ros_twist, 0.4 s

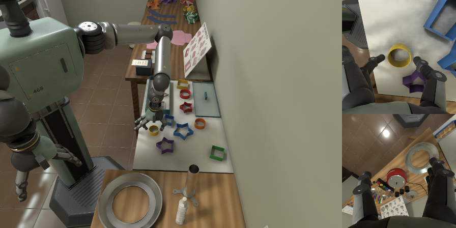R 440 -205 355, 0 0 -100, 0 100 0, 126, tips 0 -75 145, 23 74 147, 0 74 147, -23 74 147. L 355 321 35, -4 -4 -100, 79 61 -5, 65, tips 0 43 145, 23 -103 129, 0 -40 147, -23 -99 132. Base. Camera 860 -241 896, -41 58 -70, 79 62 5

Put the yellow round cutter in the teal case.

right_twist: {linear: {x: 0.000, y: 0.000, z: 0.000}, angular: {x: 0.00, y: 0.00, z: 0.00}}
right_gripper: {position: 0.126}
right_thumb: {thumb_x: 0.000, thumb_y: 0.000, thumb_z: 0.000}
right_index: {index_x: 0.000, index_y: 0.000, index_z: 0.000}
right_middle: {middle_x: 0.000, middle_y: 0.000, middle_z: 0.000}
right_ring: {ring_x: 0.000, ring_y: 0.000, ring_z: 0.000}
left_twist: {linear: {x: 0.001, y: 0.001, z: -0.005}, angular: {x: 0.00, y: 0.00, z: 0.00}}
left_gripper: {position: 0.052}
left_thumb: {thumb_x: 0.000, thumb_y: -0.015, thumb_z: 0.000}
left_index: {index_x: 0.000, index_y: 0.000, index_z: 0.000}
left_middle: {middle_x: 0.000, middle_y: 0.015, middle_z: 0.000}
left_ring: {ring_x: 0.000, ring_y: 0.000, ring_z: 0.000}
cmd_vel: {linear: {x: 0.000, y: 0.000}, angular: {z: 0.000}}
